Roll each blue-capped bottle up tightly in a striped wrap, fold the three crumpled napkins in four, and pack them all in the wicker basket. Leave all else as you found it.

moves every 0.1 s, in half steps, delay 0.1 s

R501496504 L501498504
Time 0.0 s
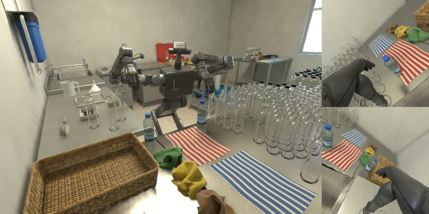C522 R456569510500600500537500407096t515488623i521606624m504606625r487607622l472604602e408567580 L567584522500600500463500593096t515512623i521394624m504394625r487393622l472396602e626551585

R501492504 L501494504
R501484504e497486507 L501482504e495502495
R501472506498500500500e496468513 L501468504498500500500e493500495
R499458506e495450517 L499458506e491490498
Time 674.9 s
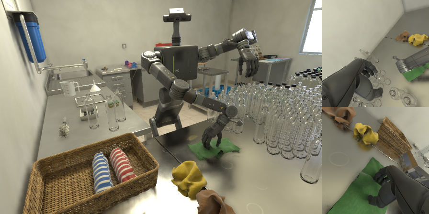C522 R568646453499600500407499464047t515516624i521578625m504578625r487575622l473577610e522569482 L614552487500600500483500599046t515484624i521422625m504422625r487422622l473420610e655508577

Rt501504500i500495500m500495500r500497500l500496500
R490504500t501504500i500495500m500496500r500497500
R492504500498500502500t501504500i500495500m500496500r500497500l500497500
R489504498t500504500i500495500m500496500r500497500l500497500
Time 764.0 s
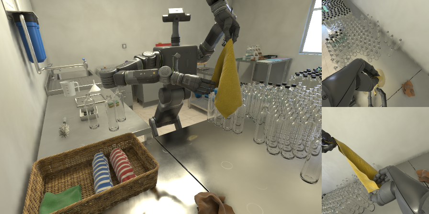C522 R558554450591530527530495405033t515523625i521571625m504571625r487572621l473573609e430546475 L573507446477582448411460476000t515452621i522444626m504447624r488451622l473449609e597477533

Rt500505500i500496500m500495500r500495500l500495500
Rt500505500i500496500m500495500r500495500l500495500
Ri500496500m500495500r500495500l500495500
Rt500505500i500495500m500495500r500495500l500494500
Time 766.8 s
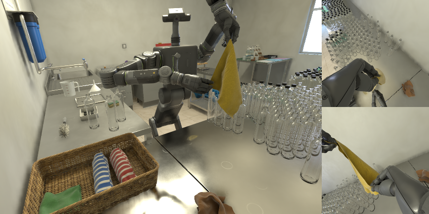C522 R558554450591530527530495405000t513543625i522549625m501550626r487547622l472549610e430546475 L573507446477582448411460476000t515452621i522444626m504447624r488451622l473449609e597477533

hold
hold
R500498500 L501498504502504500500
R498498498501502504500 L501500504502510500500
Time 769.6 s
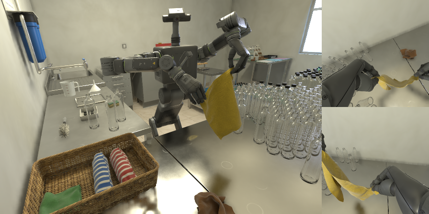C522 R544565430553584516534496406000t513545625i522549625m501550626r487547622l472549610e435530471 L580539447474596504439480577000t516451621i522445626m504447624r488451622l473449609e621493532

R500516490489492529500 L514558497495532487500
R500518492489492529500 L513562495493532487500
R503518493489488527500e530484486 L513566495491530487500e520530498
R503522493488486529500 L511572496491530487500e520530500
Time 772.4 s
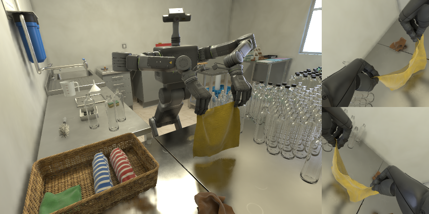C522 R543578424501600501558500418000t513546625i522549625m501551627r487547622l472549610e451525464 L588578442498600500487500599000t515451621i522445626m504446624r488451622l473449609e631513530

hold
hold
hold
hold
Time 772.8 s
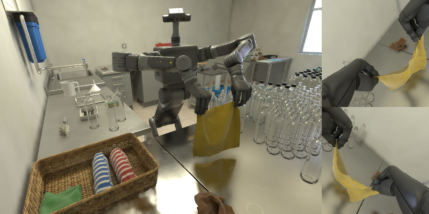C522 R543578424501600501558500418000t513546625i522549625m501551627r487547622l472549610e451525464 L588578442498600500487500599000t515451621i522445626m504446624r488451622l473449609e631513530

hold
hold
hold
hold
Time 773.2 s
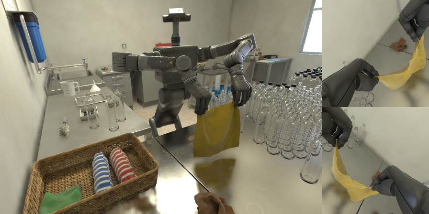C522 R543578424501600501558500418000t513546625i522549625m501551627r487547622l472549610e451525464 L588578442498600500487500599000t515451621i522445626m504446624r488451622l473449609e631513530

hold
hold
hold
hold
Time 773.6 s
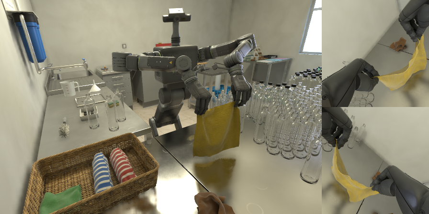C522 R543578424501600501558500419000t513546625i522549625m501551627r487547622l472549610e451525464 L588578442498600500487500599000t515451621i522445626m504446624r488451622l473449609e631513530

R503498495 L505498497
R505500487498500500500 L508500488
R510506478 L514506479500502498500
R511512471498500502500 L517512472e484508483
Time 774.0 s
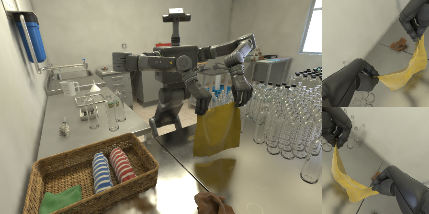C522 R543578423501600501558500418000t513546625i522549625m501551627r487547622l472549610e452525464 L589578441498600500487500599000t515451621i522445626m504446624r488451622l473449609e631513529

R509522474498500502500 L518524476502500498500e487514484
R504534481 L513532485e491522486
R499542494 L508542498e498528490
R495544505 L504544507e501524494
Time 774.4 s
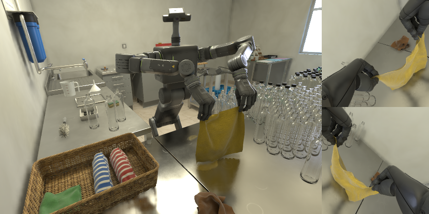C522 R545583417500600500558500419000t513546625i522549625m501551627r487547622l472549610e455527462 L592583436500600501487499599000t515451621i522445626m504446624r488451622l473449609e629516527

R491542518 L496544519e506520501
R489540527 L493540528e509514504
R489536535 L489536535
R488532539 L488532539
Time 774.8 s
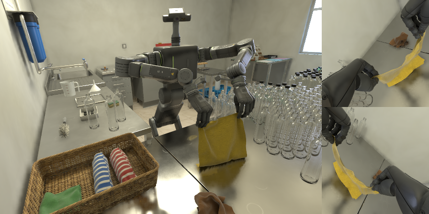C522 R543592420500600500558500418000t513546625i522549625m501551627r487547622l472549610e454531463 L591592438500600500487500599000t515451621i522445626m504446624r488451622l473449609e630520527

R486528542 L486528542
R484526542e485506505 L486528544
R486528542 L486528544
R486528540 L486530542
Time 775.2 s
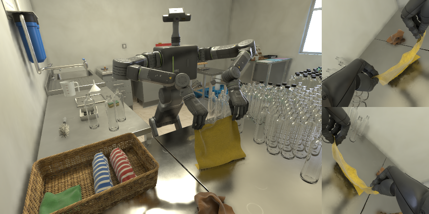C522 R541598427500600500558500418000t513546625i522549625m501551627r487547622l472549610e450533464 L588598446500600500487500599000t515451621i522445626m504446624r488451622l473449609e633522528

R486530542 L486528540e505506503
R486530540500500502500 L486530540
R486530540 L486528540502500500500
R486528540502500502500 L486530542
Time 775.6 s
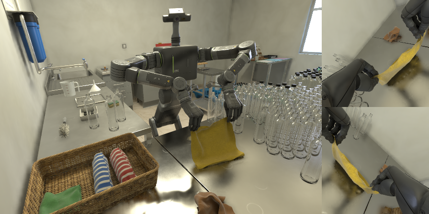C522 R537605435500600500558500418000t513546625i522549625m501551627r487547622l472549610e447536465 L585605453500600500487500599000t515451621i522445626m504446624r488451622l473449609e634524530

R486528542502500502500 L486528540502500500500
R486528542502500502500 L486528542502500502500
R486526542502500502500 L486528542504500501500
R484524542503500504500 L484526542
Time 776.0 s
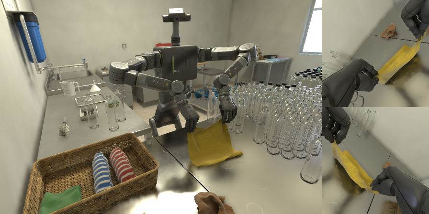C522 R534611443499600501558502418000t513546625i522549625m501551627r487547622l472549610e444539466 L582611461500600502487498599000t515451621i522445626m504446624r488451622l473449609e636528530

R484522544503500504500 L484524542504502499500e502514502
R485524546 L484522544e502510502
R484520544502500502500 L484520544504500501500e502510502
R482522544505500503500 L483522546e502516502
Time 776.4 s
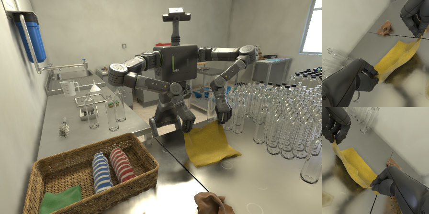C522 R531616451498600503558504418000t513546625i522549625m501551627r487547622l472549610e442542467 L579616469500600504487496599000t515451621i522445626m504446624r488451622l473449609e636531531

R484516544505500503500 L483518546504500501500e500512500
R485518546505500503500 L485518546506500501500
R486516544503500504500e498508502 L484516542506500501500
R488514539503500504500e498502500 L487514537506500501500
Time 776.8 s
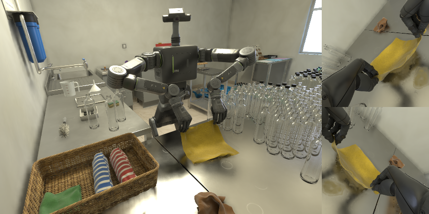C522 R528620460496600506557507418000t513546625i522549625m501551627r487547622l472549610e440545469 L576620478499600507487493599000t515451621i522445626m504446624r488451622l473449609e637534531

R490510531503498504500 L490510531
R492506522 L493506524
R496502513502500502500
L499500506
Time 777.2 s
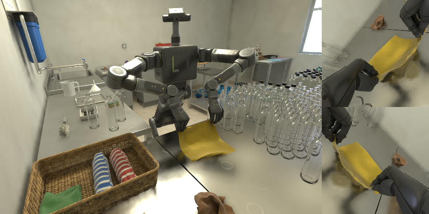C522 R525623466494600508558510419000t513546625i522549625m501551627r487547622l472549610e440546469 L573623484499599510487490599000t515451621i522445626m504446624r488451622l473449609e637536531

hold
hold
hold
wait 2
R499496506 L499496506
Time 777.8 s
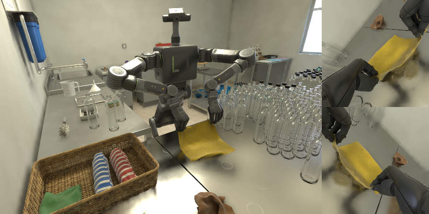C522 R525623466494599509557511419000t513546625i522549625m501551627r487547622l472549610e440546469 L573623485499599510487490599000t515451621i522445626m504446624r488451622l473449609e637536531

R498492509 L498492509
R496490513 L496490513
R495486515 L495488515
R493486518 L493486518
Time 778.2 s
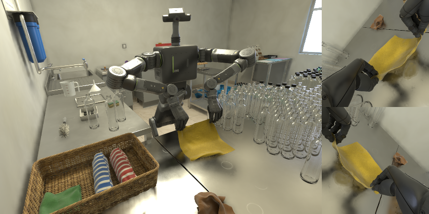C522 R525622468494599509558511419000t513546625i522549625m501551627r487547622l472549610e440545469 L573622486499599510487490599000t515451621i522445626m504446624r488451622l473449609e637536531

R494484520 L494484520
R494484520 L495484517
R495486517 L495486517
R496488513 L496488513
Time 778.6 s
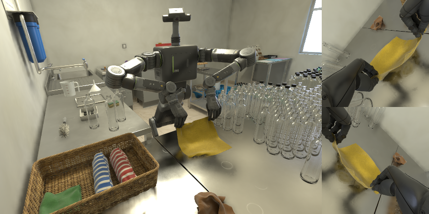C522 R523619471494599509558510419000t513546625i522549625m501551627r487547622l472549610e438545470 L571619490499599510487490599000t515451621i522445626m504446624r488451622l473449609e637535532

R498492511 L496490511
R499494506
hold
hold
